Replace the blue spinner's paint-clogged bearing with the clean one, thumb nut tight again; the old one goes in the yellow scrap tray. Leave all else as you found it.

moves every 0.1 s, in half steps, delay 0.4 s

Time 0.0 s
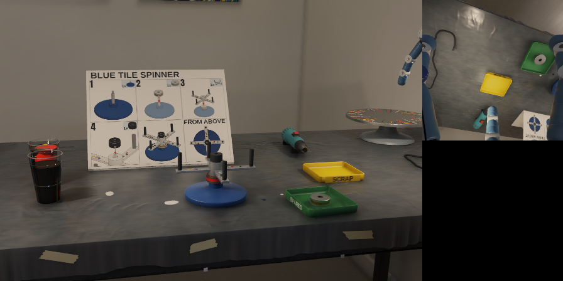C514 R621530491500600499400500500142t500418647i571541647m429541647e631442415

hold
B501504500
B504515500
B509529500
B513541500
B515549500
B515552500
B515550501
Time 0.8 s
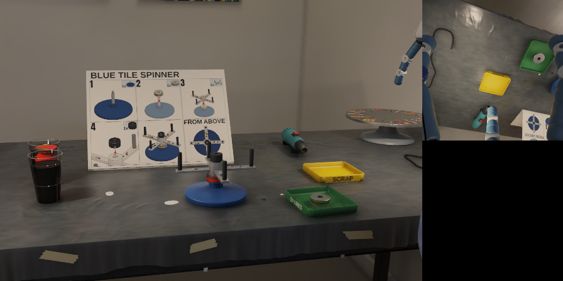C514 R617530492500600499400500500142t500418647i571541647m429541647e629442415

B514544501
B511535500
B506522500
hold
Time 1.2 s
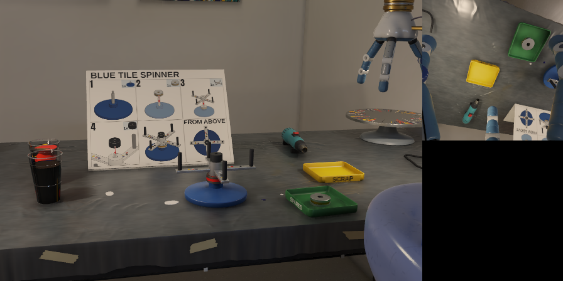C514 R594530499500600499400500500142t500418647i571541647m429541647e604442423

hold
hold
hold
hold
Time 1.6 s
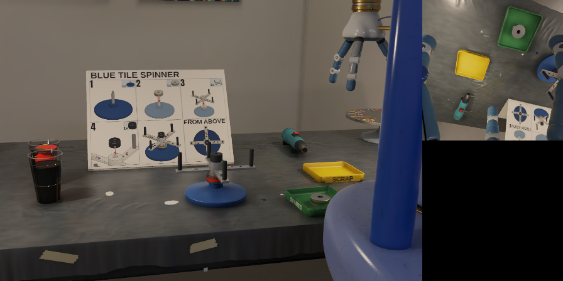C514 R584530502500600499400500500142t500418647i571541647m429541647e595442426

hold
hold
hold
R488500500500532500500t500505500i496498500m504498500
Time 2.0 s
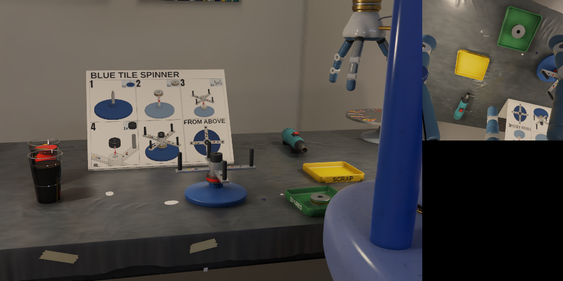C514 R584530502500600499400500500142t500418647i571541647m429541647e595442426

R472500501500564500500t500510500i491495500m509495500
R455502501500578500500t500511500i490494500m510494500
R445502500501580502500t500510500i491495500m509495500
R433504500501580502500t500507500i491495500m509495500
R422504501499580503500t500505500i491495500m509495500
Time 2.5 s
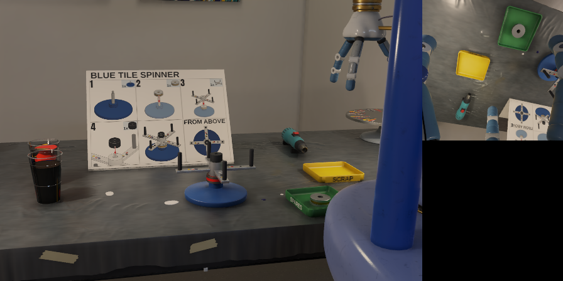C514 R584530502500600499400500508142t500419647i570540647m430540647e594442426

R407506503499580503500t500505500i491495500m509495500
R397506503501580502500t500506500i491495500m509495500
R390506502500580500500t500507500i491494500m509494500
R386504500501580502500t500508500i491494500m509494500
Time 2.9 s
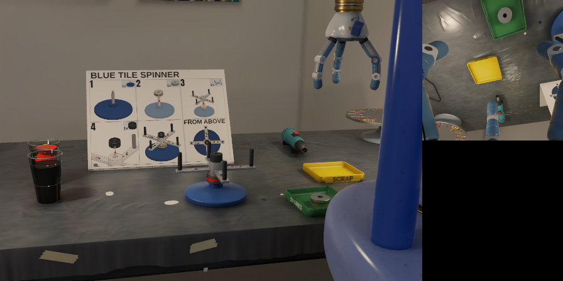C514 R571531503500600500425500566114t500434647i556532647m444532647e590443428

R386504500501580502500t500508500i490494500m510494500
R386506500499580503500t500508500i490494500m510494500e433524517
R385510503499580503500t500508500i489494500m511494500
R390518502501580502500t500508500i495497500m505497500
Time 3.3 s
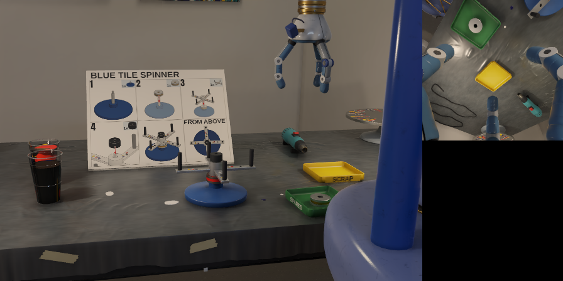C514 R549532503500600500473501596092t500441647i545526647m455526647e581445434

R416540502502580503500t500511499i495497499m505497499
R443566501502580503500t500512499
R472576501501580502500t500504499i492496498m508496498
R489574502501580502500t500518495i474485489m526485489
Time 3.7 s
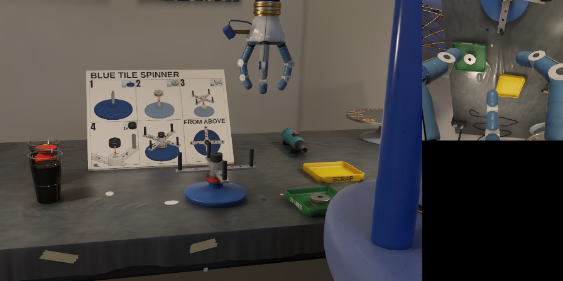C514 R525534504500600499530501596067t500452647i533519647m467519647e566451438

R498562501501580502500t500503501i500500501m500500501
R502550499501580502500t500513497i490494496m510494496
R503538501501580502500t500495503i513508505m486508505
R503526501501574502500
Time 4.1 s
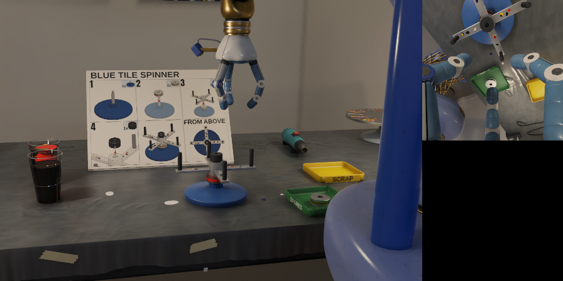C514 R514547504500600500577500564050t500462646i527515646m473515645e557457440

R500514500501548502500t500493502
Ri505503501
Rm499501500
hold
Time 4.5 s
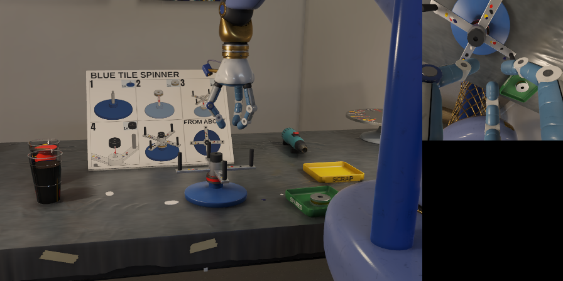C514 R514556504500600500598500518031t500473645i519511643m481511643e553460440

R500500500500500500500t500503500i497498500m503499500
R490502499500506500500t500505500i496497500m504497500
R477504498500514500500t500502500i499499500m501499500
R462510496500518500500t500512496i485491494m515491494
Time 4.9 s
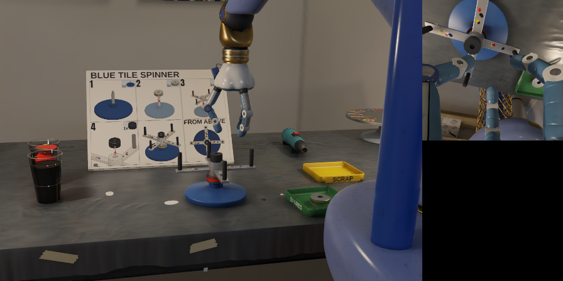C514 R514558504500600501600500497052t500466647i529517647m471517647e551460439

R453518494500518500500t500502500i498499500m502499500
R463538495500518500500t500512496i484491494m515491494
R477554498500520500500t500496502i505503503m495503503
R491556501500520500500i506504502
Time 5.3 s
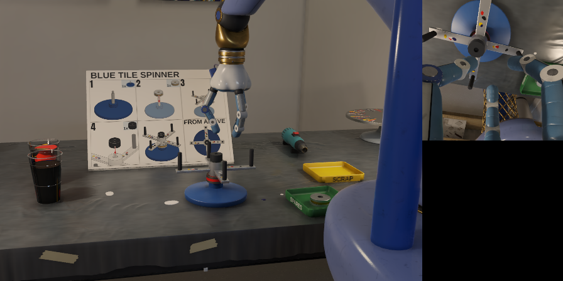C514 R511559504500600501600500490045t500470646i526515647m474515647e550462439

R498546501501518502500e477522501
R502532499501518502500e483516496
R499520498501516502500m498501500
R500510500500510500500
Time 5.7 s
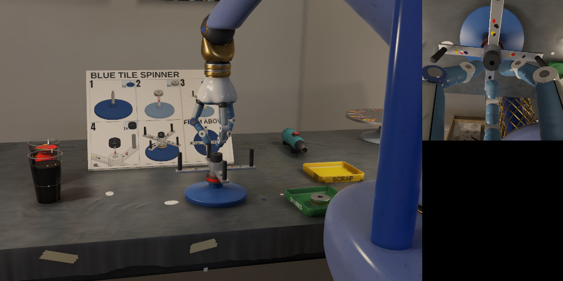C514 R505569503501600500597499475033t500474646i520512646m479512646e542469441

R502502499500504500500
R502500499
hold
Rt500503500i498499500m503499500
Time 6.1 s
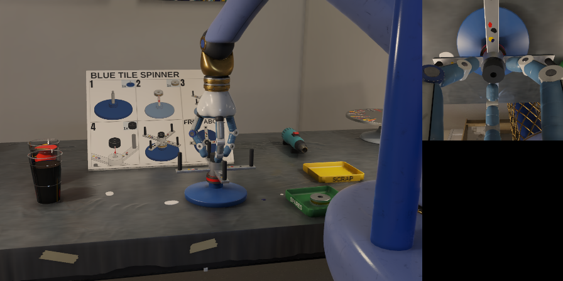C514 R505574503500600501594500465041t500472647i524514646m476514647e540471441

Rt500505500i496497500m505497500
Rt500505500
Rt500505500i496497500m505497500
Rt500505500i496498500m505497500
Rt500505500i496498500m505497500
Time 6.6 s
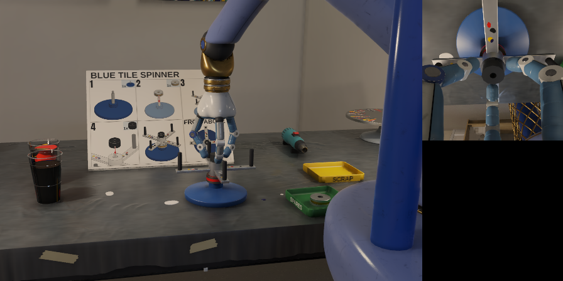C514 R505574503500600501593500464039t500473647i524514647m476514647e539471441

Rt500501500i499500500m501499500
Rt500507497i491495496m509495496
Rt500514493i483490491m517491490
Rt500518491i478487487m522487486
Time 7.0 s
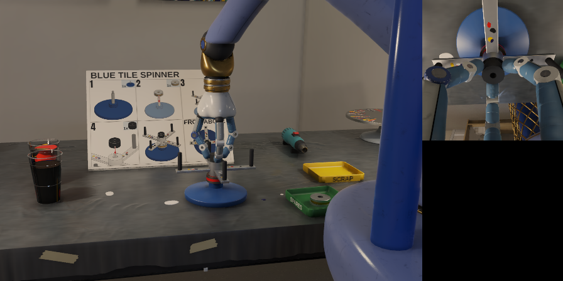C514 R505574503500600501593500464028t500479647i520511647m482510647e539471441

Rm521488487
R501498502500494500500
R500498500500488500500i480487488
R500498500500476500500m521489488
R501498502500462500500t500511495i487489493m515493493
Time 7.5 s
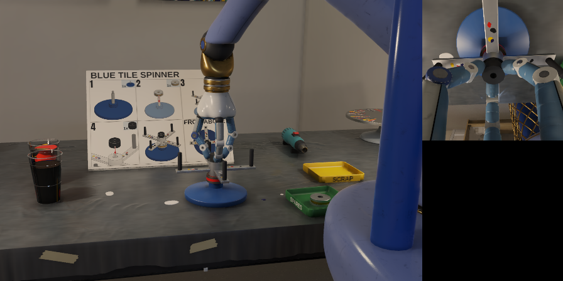C514 R505574503500600501593500464024t500480646i518511646m483509646e539472441

R501498502500442500500m516495493
R500498500500424500500t500513494i486487492m520495491
R500498500500406500500t500515493i485485490m523495489
R500498500502392499500t500516492i485481488m525496487
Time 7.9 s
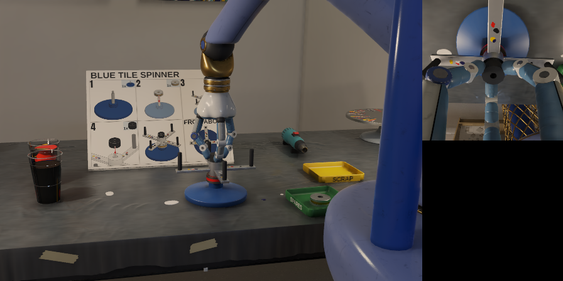C514 R505574503500600501597500476024t500481646i517512646m482508646e540471441

R501498502502384499500i487478488m525499488
R500498504500384500500i489474488m525504489
R500496504500384500500i491471489m525506490
R498496504500382500500i491471488m525507489
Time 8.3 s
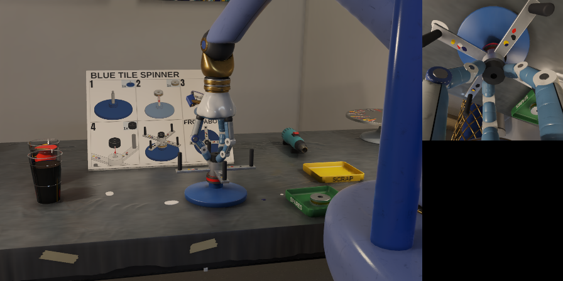C514 R505574503500600500594500533023t500481646i514516646m482502646e543469444

R495498503500384500500
R492498503500384500500i484476487m521501490
R491498501500386500500
R490498499500384500500m517498492
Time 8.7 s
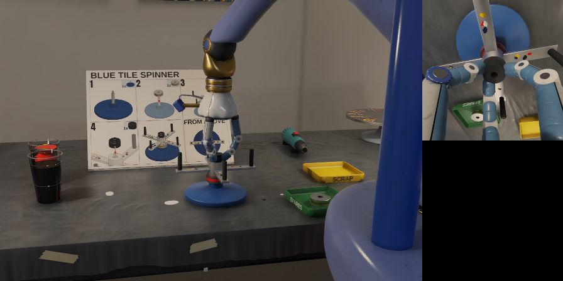C514 R506574503500600500529500596022t500481646i518513646m485506645e550467450

R491498497500384500500
R492500495499384498500
R494500494499384498500
R496500493499384498500
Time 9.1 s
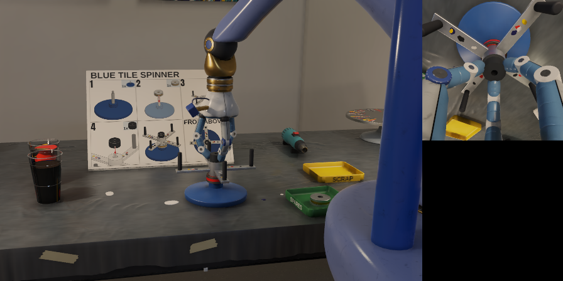C514 R506574504500600500459500591023t500481646i521511647m488509644e554467454

R497500492499386498500i481478486m516497492
R499500491499386498500
R501500490499386498500
R502500492499386498500m515497493
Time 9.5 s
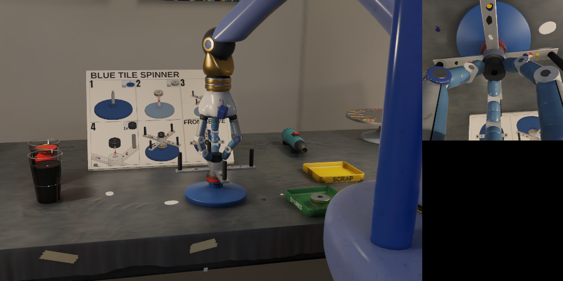C514 R505574505500600500402500521023t500481646i521511647m488509645e559468460

R505500492501384497500e515504516
R506500494501384497500
R507500496501384497500
R508500497499384498500m514498494
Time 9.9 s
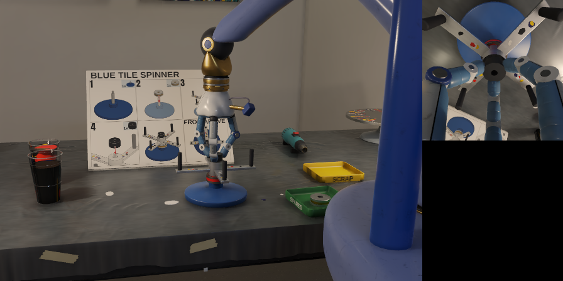C514 R504574504500600500413500451023t500481646i521511647m488509645e562469464

R509500499501384497500
R508500502501392497500
R509500503501432497500
Rt501517492i481478485m513498494
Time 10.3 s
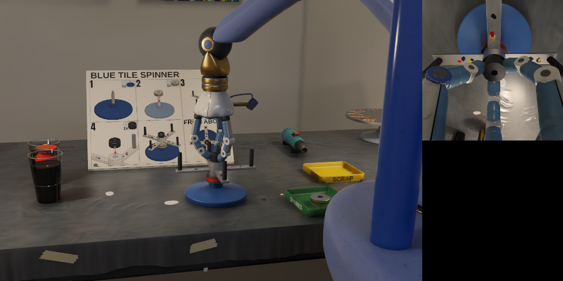C514 R503574503500600500477500403023t500481646i521511647m488509645e565470468

R509500506500496500500
hold
hold
R501500502500500500500i481478485m512498494
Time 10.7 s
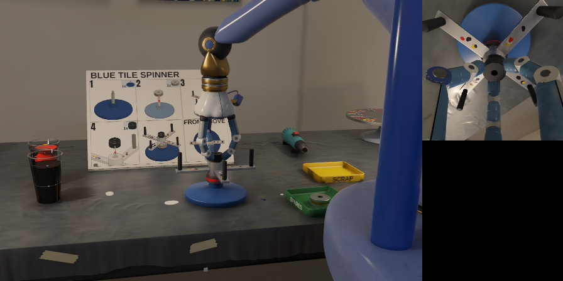C514 R504574503500600500538500408023t500481646i521511647m488509645e569473472

hold
hold
Rt501516491i480479485m510498495
R500500500500500500500t501516492m510498496
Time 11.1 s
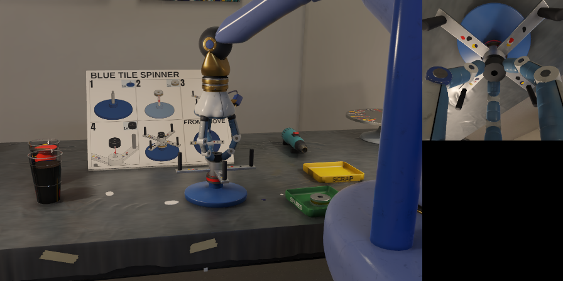C514 R504574503500600500539500408023t500481646i521511647m488509645e569473472

hold
Rt501516492i479479485
Rt501516492m509498496
Rt501516493i478481486
R504500502500502500500t501508497i489490495m504499499
R507500507502504499500t500499500i500499500m500500501
R508500509502504499500i501500500m499501500
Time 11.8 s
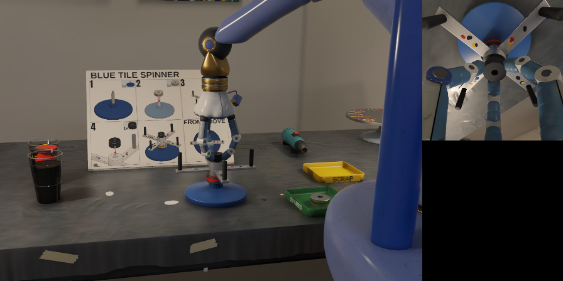C514 R503574502500600499540499408023t500481646i521511646m488509645e569473472

R507502507502504499500t500499499i502500499m499501499
R505502504500508500500t500498500i502500500m500501499
R503502501500514500500t500497500i503502500m500500499
R503500501500540500500t500493500i505503500m493504499
R502500499500578500500i503502500m491504500
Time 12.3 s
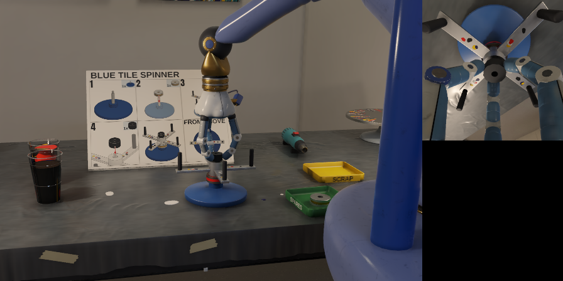C514 R504574503500600500538500407028t500479646i522512647m484511646e569473472

R500500500500606500500t500495500i501501500m491504500
R500500500501614502500i499500500m496501501
R500498500501616502500
R500498500500616500500
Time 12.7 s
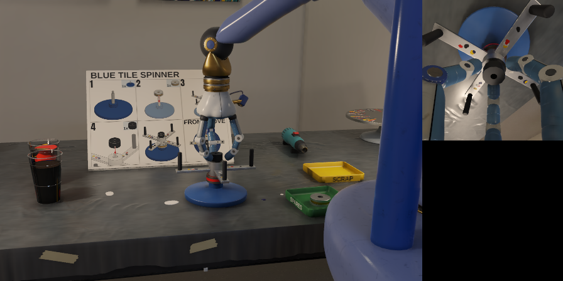C514 R505574504501600500508500400039t500473646i526514646m478514646e568472471

R500498500498614501500m501499500
R500500500498614501500
R502500499500616500500
R500500500500616500500
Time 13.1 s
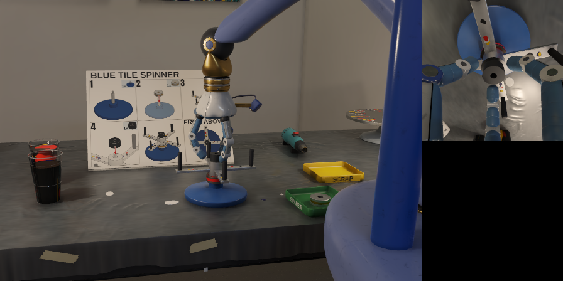C514 R505574503501600500432500427043t500471646i525514646m474515646e564469466

R500498500501614502500
R500498500501614502500
R499498498500614500500
R500500500498616501500
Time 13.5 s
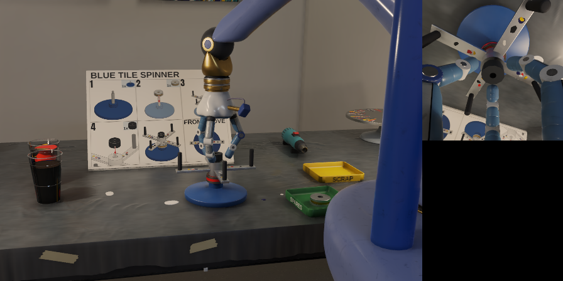C514 R505574503500600499400500501043t500471646i525514646m474515646e560468461

R500500500501614502500
R502500499501614502500
R499500498501616502500
R500500500498616501500
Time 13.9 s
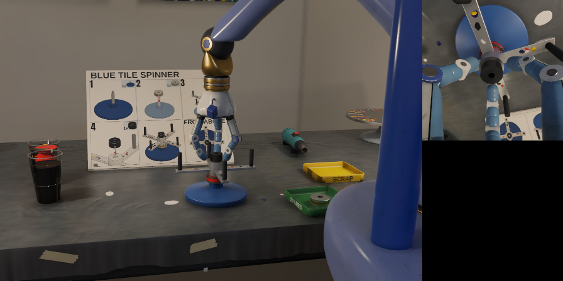C514 R504574503500600499426500567043t500471646i525514646m474515646e557467458

R500500500498614501500
R502498499500614500500e474504471
R502498499500616500500
R500500500501614502500
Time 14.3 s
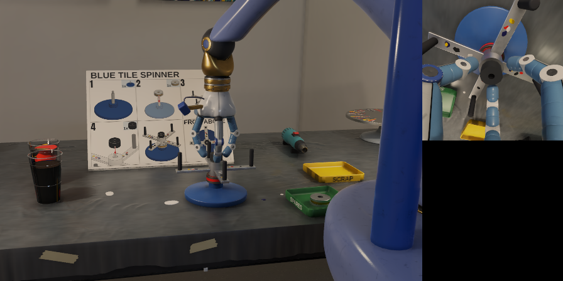C514 R504574504499600500499500600043t500471646i525514646m474515646e552467453

R500500500501614502500
R500500500500614500500
R499500498500616500500
R500500500500614500500
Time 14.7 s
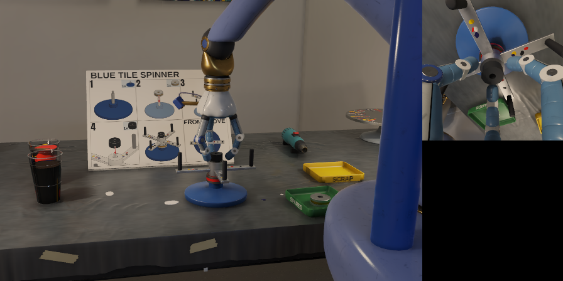C514 R505574504499600500580500560043t500471646i525514646m474515646e546468447

R502498499500586500500
R500500500500542500500
hold
hold
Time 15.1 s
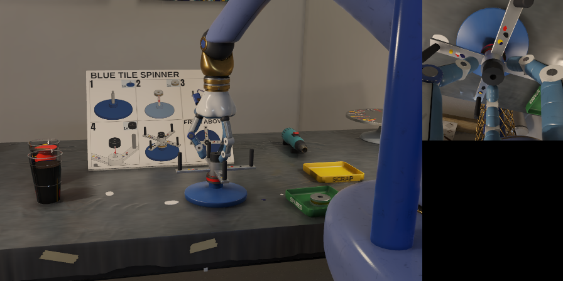C514 R504574504500600501600500492043t500471646i525514646m474515646e542470444

hold
R502498499500498500500t500504500i496498500m504498500
hold
R500500500500498500500i496498500m504498500
R500500500t500504500i496498500m504498500
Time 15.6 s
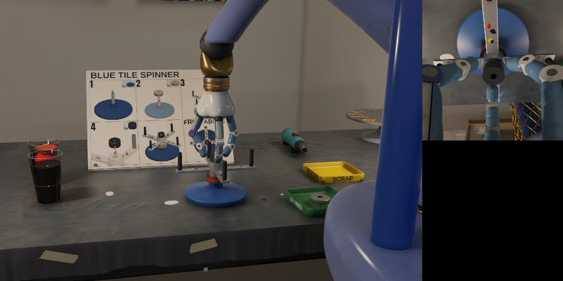C514 R504574504500600501593500464043t500471646i525514646m475515646e540471442

R500500500500498500500i496498500m504498500
R500498500500494500500t500504500i496498500m504498500
R500500500500482500500t500504500i496498500m504498500
R500500500500462500500t500504501i501500500m499500500
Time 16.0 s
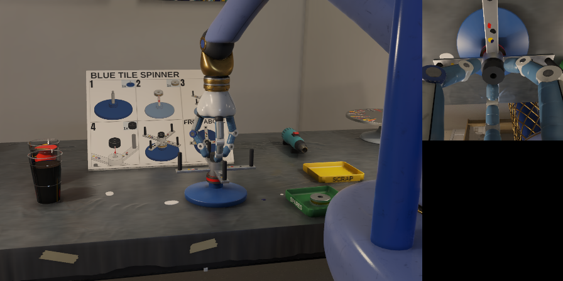C514 R505574503500600500594500465033t500475646i521512646m479512646e540471442

R501500502500432500500t500504501i501500500
R501500502500404500500t500502498i494496497m506497497
R502500499500390500500t500506496i488493495m513494495
R502498499502388499500t500509495i485491493m518492492
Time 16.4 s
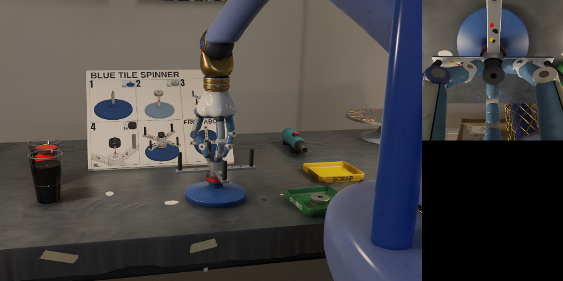C514 R505574503500600501598500478027t500480647i519512647m481511647e541471442

R500498500502388499500i486493494
R501498502500386500500m516494493
R501496502499386498500e520494520
R501496502499388498500
